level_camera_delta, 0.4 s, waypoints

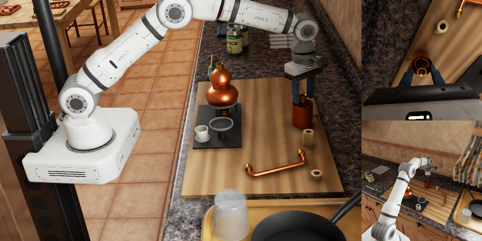R 305 673 1252, 0 100 0, -88 0 -47, 44. Camera 784, -6 50 87, 99 11 0

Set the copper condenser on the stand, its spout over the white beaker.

R500502500500500500470
